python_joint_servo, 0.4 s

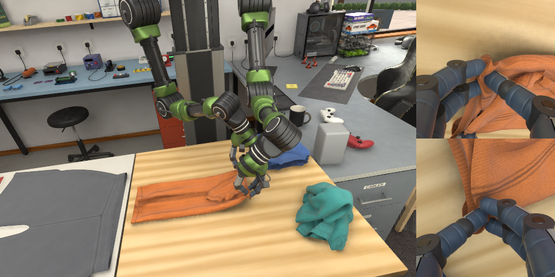R joints -34 10 103 16 -81 140, 479 62 62, 9 -12 -99, -29 -95 9, 0, tips 0 -6 145, 12 3 148, -12 6 147. L joints -9 27 75 43 -96 113, 602 51 62, -12 -6 -99, 7 -100 5, 0, tips 0 7 145, 12 -8 146, -12 -6 147. Torso joints 616. Base. Camera 1134 -121 632, -83 9 -55, 15 99 -7
right.servo_j([-0.600, 0.166, 1.794, 0.287, -1.412, 2.452])
right.gripper.move(0.000)
right.move_thumb(0.000, -0.006, 0.145)
right.move_index(0.012, 0.003, 0.148)
right.move_middle(-0.012, 0.006, 0.147)
left.servo_j([-0.158, 0.479, 1.313, 0.758, -1.669, 1.966])
left.gripper.move(0.000)
left.move_thumb(0.000, 0.007, 0.145)
left.move_index(0.012, -0.008, 0.146)
left.move_middle(-0.012, -0.006, 0.147)
torso.move(0.616)
base.move(0.000, 0.000, 0.000)

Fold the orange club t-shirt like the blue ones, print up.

right.servo_j([-0.607, 0.179, 1.825, 0.286, -1.445, 2.471])
right.move_thumb(0.000, 0.020, 0.129)
right.move_index(0.012, -0.020, 0.135)
right.move_middle(-0.012, -0.015, 0.136)
left.servo_j([-0.135, 0.465, 1.371, 0.789, -1.678, 2.004])
left.move_thumb(0.000, -0.018, 0.130)
left.move_index(0.012, 0.012, 0.136)
left.move_middle(-0.012, 0.016, 0.135)
